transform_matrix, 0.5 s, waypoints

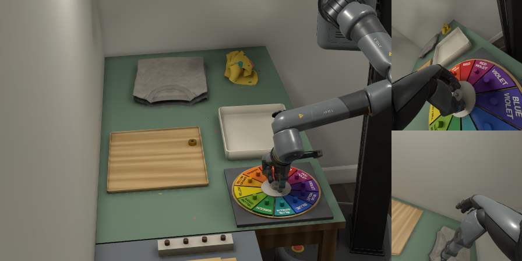R 588 91 488, 0 0 -100, 100 0 0, 96, tips 17 -13 122, 29 106 123, 6 107 125, -18 107 121. L 215 486 43, 3 2 -100, -41 91 1, 31, tips 17 -22 123, 26 -69 124, 6 -71 125, -14 -43 58. Base. Camera 129 2055 1189, 17 -83 -52, -98 -18 -3
right matrix: 0.000 1.000 -0.001 0.588 1.000 0.000 0.000 0.091 0.000 -0.001 -1.000 0.488; gripper: 0.096; thumb: 0.017 -0.013 0.122; index: 0.029 0.106 0.123; middle: 0.006 0.107 0.125; ring: -0.018 0.107 0.121
left matrix: -0.911 -0.411 0.028 0.215 -0.411 0.912 0.021 0.486 -0.034 0.007 -0.999 0.043; gripper: 0.031; thumb: 0.017 -0.022 0.123; index: 0.026 -0.069 0.124; middle: 0.006 -0.071 0.125; ring: -0.014 -0.043 0.058
base: 0.000 0.000 0.000

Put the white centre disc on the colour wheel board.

right matrix: 0.000 1.000 -0.001 0.588 1.000 0.000 0.000 0.092 0.000 -0.001 -1.000 0.488
left matrix: -0.911 -0.411 0.028 0.217 -0.410 0.912 0.020 0.485 -0.034 0.007 -0.999 0.060; gripper: 0.039; thumb: 0.017 -0.020 0.123; index: 0.026 -0.076 0.125; middle: 0.006 -0.073 0.125; ring: -0.013 -0.041 0.066
base: 0.001 0.000 0.000
